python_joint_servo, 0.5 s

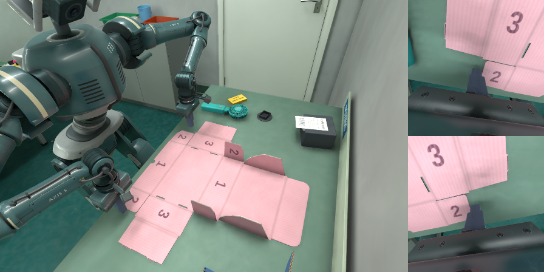R joints 44 65 -73 140 58 -88 73, 263 -223 36, 1 -1 -100, -1 -100 1, 0. L joints 92 62 -124 139 65 -69 81, 270 228 37, 0 1 -100, -1 -100 -1, 0. Torso joints 373. Base. Camera 700 -461 676, -35 66 -66, 90 42 -6
right.servo_j([0.766, 1.138, -1.274, 2.447, 1.016, -1.537, 1.276])
right.gripper.move(0.000)
left.servo_j([1.609, 1.083, -2.170, 2.422, 1.133, -1.208, 1.408])
left.gripper.move(0.000)
torso.move(0.373)
base.move(0.000, 0.000, 0.000)

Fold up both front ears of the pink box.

right.servo_j([0.719, 1.024, -1.322, 2.397, 0.915, -1.606, 1.397])
left.servo_j([1.501, 0.954, -2.162, 2.382, 1.055, -1.233, 1.603])
